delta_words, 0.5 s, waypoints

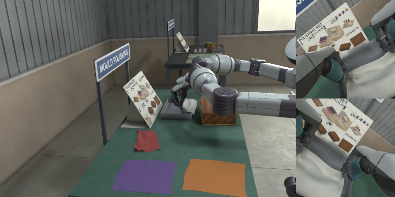R 210 646 1985, 1 100 0, -98 1 22, 0, tips 21 48 154, 32 62 155, 6 61 155. L 167 644 1802, 0 100 0, 97 0 -22, 0, tips 20 -47 154, 25 -64 155, 6 -60 153. Base. Camera 733, -2 31 95, 100 6 0

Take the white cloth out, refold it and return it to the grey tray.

R left 24 down 26 away 6 tipaway 0t503528489i497484493m501491495 L left 25 down 26 away 6 tipaway 0 open 1t504472489i504520492m501506497 B500500500
